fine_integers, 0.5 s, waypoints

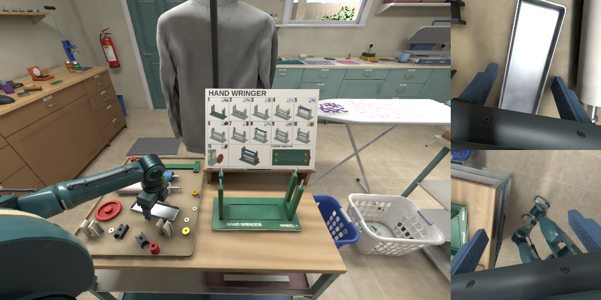R 337 -300 355, 0 0 -100, -69 -72 0, 110. L 391 414 25, -2 21 -98, 100 9 0, 74. Base. Head 21 36. Camera 110 32 578, 75 29 -59, 36 -93 0
33653,-29998,35534,29140,-11730,-7,11000,39052,41438,2500,-20113,-21985,-2078,7400,0,0,0,3728,6367

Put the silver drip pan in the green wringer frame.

33641,-29999,35534,29139,-11727,-7,11000,39015,41531,2500,-20107,-21991,-2084,4537,-29,5,0,3728,6367
